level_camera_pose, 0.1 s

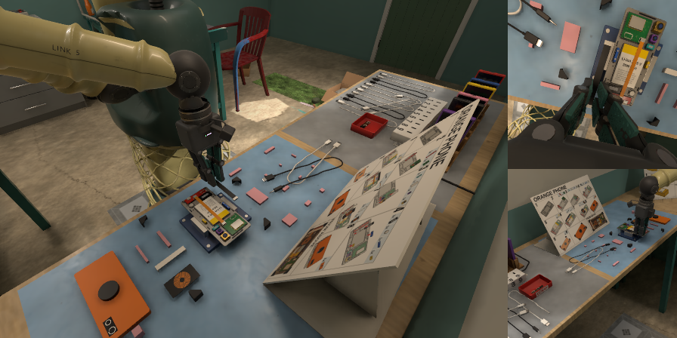R -106 412 441, 9 99 -9, -72 0 -70, 11. Base. Camera 480, -1 67 74, 100 1 0
R474603360509599491428500430011 B500500500

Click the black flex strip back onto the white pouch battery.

R473602353509599490429499430000
